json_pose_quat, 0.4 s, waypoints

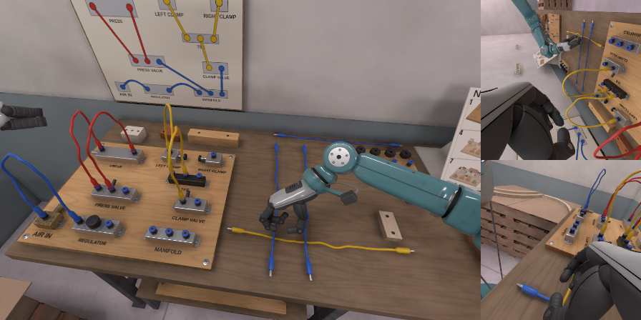R 377 -140 67, -45 13 -88, 27 96 0, 10, tips 18 29 106, 18 65 108, 6 44 74. L 522 319 334, 75 -16 -64, 20 98 0, 0, tips 18 -36 106, 19 -58 108, 6 -44 74. Base. Head -7 46. Camera 135 -10 584, 69 -9 -72, -13 -99 0
{"right": {"position": [0.377, -0.140, 0.067], "rotation": [0.239, -0.131, -0.962, -0.035], "gripper": 0.010, "thumb": [0.018, 0.029, 0.106], "index": [0.018, 0.065, 0.108], "middle": [0.006, 0.044, 0.074]}, "left": {"position": [0.522, 0.319, 0.334], "rotation": [0.422, 0.090, 0.901, -0.044], "gripper": 0.000, "thumb": [0.018, -0.036, 0.106], "index": [0.019, -0.058, 0.108], "middle": [0.006, -0.044, 0.074]}, "base": [0.000, 0.000, 0.000], "head": [-0.128, 0.800]}

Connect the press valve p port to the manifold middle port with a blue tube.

{"right": {"position": [0.358, -0.120, 0.017], "rotation": [0.259, -0.137, -0.955, -0.036], "gripper": 0.011}, "left": {"thumb": [0.018, -0.036, 0.107], "index": [0.018, -0.057, 0.108]}}
